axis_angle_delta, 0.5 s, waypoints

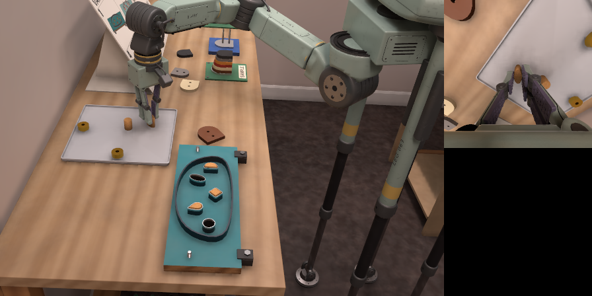R 714 -60 40, 0 0 -100, 86 51 0, 15. Base. Camera 740 936 687, -17 -78 -60, -98 17 6

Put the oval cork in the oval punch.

position: 0.0 0.1 1.1; gripper: 0.8
base: 0.0 0.0 0.0
